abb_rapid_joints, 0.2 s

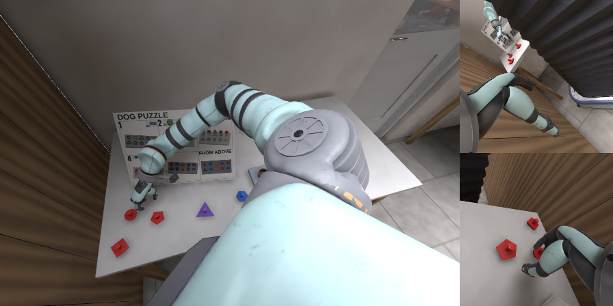R joints 58 47 -89 85 -82 33 118, 418 -120 832, -1 0 -100, 12 99 0, 23, tips 12 14 104, 13 64 105, 5 36 62. L joints -56 59 -10 121 92 -26 -67, 68 330 815, 0 0 -100, -62 79 0, 81, tips 13 10 103, 18 -89 104, 3 -90 105. Torso joints 354. Base. Head -55 52. Camera 50 -61 1477, 33 -50 -80, -82 -57 3
T_ROB_R: MoveAbsJ [57.8,46.6,-89.5,85.0,-81.9,32.9,117.7], vmax, fine, tool0;
T_ROB_R: g_MoveTo 23.4;
T_ROB_R: Set_thumb [12.5,14.1,104.3];
T_ROB_R: Set_index [13.0,64.1,105.4];
T_ROB_R: Set_middle [4.8,36.1,61.7];
T_ROB_L: MoveAbsJ [-55.5,59.0,-10.1,120.7,92.1,-26.4,-67.5], vmax, fine, tool0;
T_ROB_L: g_MoveTo 80.6;
T_ROB_L: Set_thumb [12.7,10.3,103.3];
T_ROB_L: Set_index [17.8,-89.0,104.3];
T_ROB_L: Set_middle [3.4,-89.5,105.2];
Set_torso [354.2];
Set_base [0.0,0.0,0.0];
Set_head [-54.9,52.1];

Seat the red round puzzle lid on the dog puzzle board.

T_ROB_R: MoveAbsJ [60.0,38.2,-88.4,75.3,-81.0,35.4,116.4], vmax, fine, tool0;
T_ROB_R: g_MoveTo 24.0;
T_ROB_R: Set_thumb [12.6,13.7,104.3];
T_ROB_R: Set_middle [4.7,36.1,61.8];
T_ROB_L: MoveAbsJ [-55.5,59.0,-10.1,120.7,92.2,-26.4,-67.6], vmax, fine, tool0;
